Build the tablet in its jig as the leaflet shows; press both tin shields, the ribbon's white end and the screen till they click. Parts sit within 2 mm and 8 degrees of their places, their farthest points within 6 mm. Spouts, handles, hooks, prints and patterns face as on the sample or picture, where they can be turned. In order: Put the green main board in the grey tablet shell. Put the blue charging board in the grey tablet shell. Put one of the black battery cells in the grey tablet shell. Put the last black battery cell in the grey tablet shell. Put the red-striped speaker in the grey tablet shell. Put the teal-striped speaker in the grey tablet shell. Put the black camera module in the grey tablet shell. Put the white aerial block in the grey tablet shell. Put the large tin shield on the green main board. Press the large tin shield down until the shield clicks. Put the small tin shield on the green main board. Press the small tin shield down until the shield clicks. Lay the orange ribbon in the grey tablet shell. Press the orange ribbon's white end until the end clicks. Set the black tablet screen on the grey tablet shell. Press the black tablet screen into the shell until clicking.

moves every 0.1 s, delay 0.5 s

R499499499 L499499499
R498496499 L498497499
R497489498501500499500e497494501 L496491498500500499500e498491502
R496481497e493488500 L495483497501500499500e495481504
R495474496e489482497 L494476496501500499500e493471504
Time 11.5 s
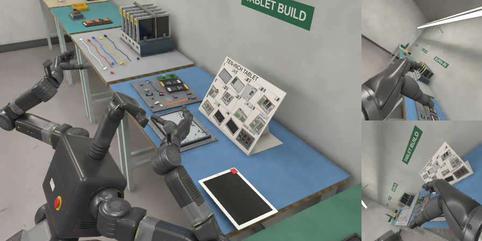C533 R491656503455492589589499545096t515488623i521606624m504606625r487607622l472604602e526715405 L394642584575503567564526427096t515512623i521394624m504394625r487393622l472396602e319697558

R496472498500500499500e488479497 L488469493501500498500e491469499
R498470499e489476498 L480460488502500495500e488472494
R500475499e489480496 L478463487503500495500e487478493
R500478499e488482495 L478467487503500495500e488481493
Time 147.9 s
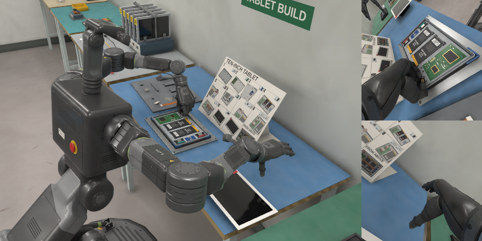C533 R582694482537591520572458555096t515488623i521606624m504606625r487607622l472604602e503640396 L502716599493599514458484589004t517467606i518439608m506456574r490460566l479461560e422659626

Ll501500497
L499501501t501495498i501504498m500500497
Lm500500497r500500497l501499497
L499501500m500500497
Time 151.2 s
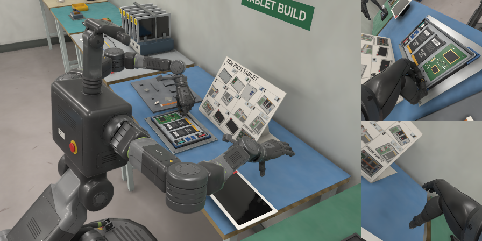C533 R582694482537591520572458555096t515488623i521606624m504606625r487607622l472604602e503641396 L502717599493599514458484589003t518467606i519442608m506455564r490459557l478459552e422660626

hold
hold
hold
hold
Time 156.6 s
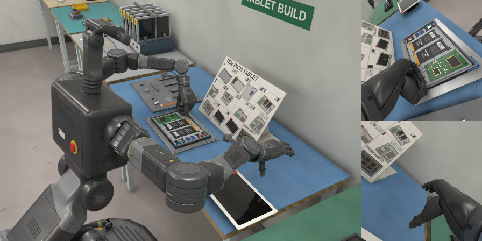C533 R582694482537591520572458555096t515488623i521606624m504606625r487607622l472604602e503640396 L501716599478597506450483585003t518466606i519442608m506456564r490458558l478459552e426660624

hold
hold
Lt500498499i500502499
Lt500499500i500500501
Lt500501500i500499500
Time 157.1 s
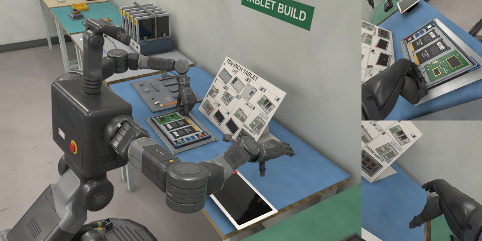C533 R582694482537591520572458555096t515488623i521606624m504606625r487607622l472604602e503640396 L501717598478597506450483585003t518466606i519442608m506456564r490458558l478459552e426660624

Lt500502500i500498500
Lt500503500i500497500
Lt500503500i499496500
Lt500501500i499496501
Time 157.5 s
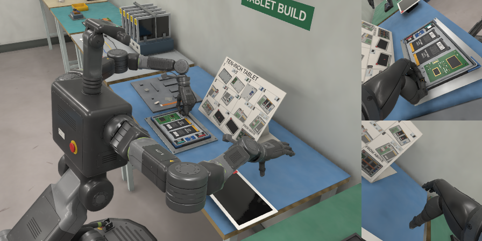C533 R582694482537591520572458555096t515488623i521606624m504606625r487607622l472604602e503640396 L501717598478597506450484585003t518467606i518442608m506456564r490458558l478459552e426660624

Li499496501
L499500501i500496501
hold
L499499500
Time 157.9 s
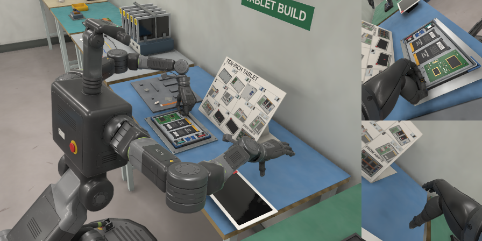C533 R582694482537591520572458555096t515488623i521606624m504606625r487607622l472604602e503641396 L501717598478597506450484585006t518469606i519440608m506456564r490458558l478459552e426660624

L499496500
L499493500
L499490500m500500501r500500501l500500501
L499491500i500501500m500501505r500502503l500500503
Lm500501507r500503504l501502505
Li500501499m500501507r500503504
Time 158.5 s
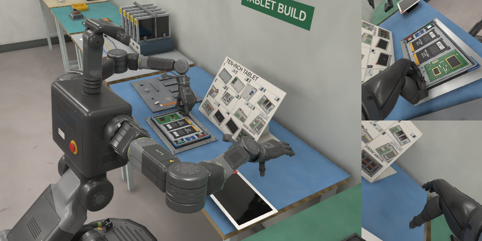C533 R582694482537591520572458555096t515488623i521606624m504606625r487607622l472604602e503641396 L501717598478597506450484585008t518469606i518437608m506456564r490458558l478459552e426660624

L499499500m500500505r500501503l500501502
Lr500500502l500500502
L498498500
L498496500m500500501r500500502
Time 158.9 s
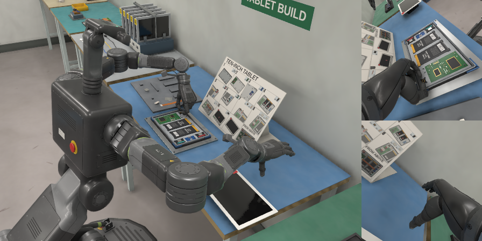C533 R582694482537591520572458555096t515488623i521606624m504606625r487607622l472604602e503640396 L501714598478597506450483585008t518469606i518436608m506456567r490459560l478459554e426659624

L499493500r500499502l501500501
L499489500e500492500
L499486500r500499501l500500501
L497483501500500498500
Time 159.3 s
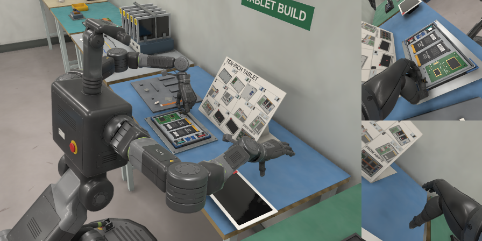C533 R582694482537591520572458555096t515488623i521606624m504606625r487607622l472604602e503640396 L501714598478597506450483585008t518469606i518437608m506457573r490461563l478460558e426659624

L496483502500499494500
L492487505500498489500
L488492508500497484500
L482494511501496481500
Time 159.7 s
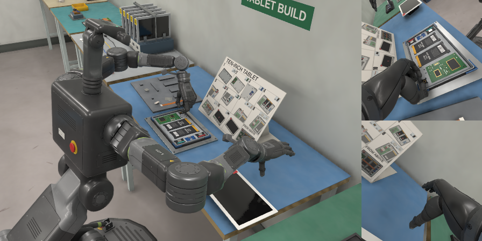C533 R582694482537591520572458555096t515488623i521606624m504606625r487607622l472604602e503641396 L501711598478597506450483585008t518469606i518437608m506457574r490460565l479460559e426656624

L478495514501495481500
L470497521501493485500e443504510
L463501528500491490500e442503506
L458503533500489495500e444502502
